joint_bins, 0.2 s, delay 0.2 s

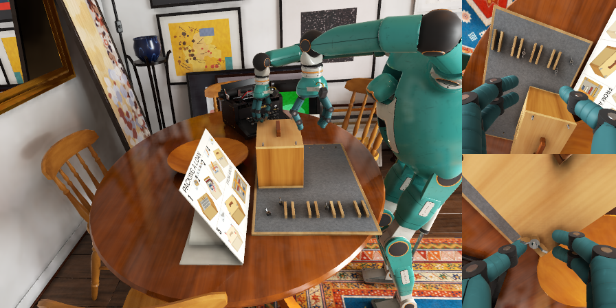R joints 90 35 -68 59 85 -89 -12, 594 -120 211, 3 2 -100, 59 81 3, 30, tips 0 -23 145, 12 24 147, -12 24 147. L joints 119 80 -103 105 -67 81 57, 441 292 336, 0 0 -100, 97 25 0, 49, tips 0 34 146, 12 -33 146, -12 -33 146. Torso joints 481. Base. Camera 567 1274 736, 12 -89 -44, -99 -8 -9

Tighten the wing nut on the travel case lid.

128 127 128 127 128 128 128 65 128 130 128 128 128 128 128 128 128 128 128 128 128 128 128 128 101 128 128 128 128 128 128 128 128 128 128 128 128 128
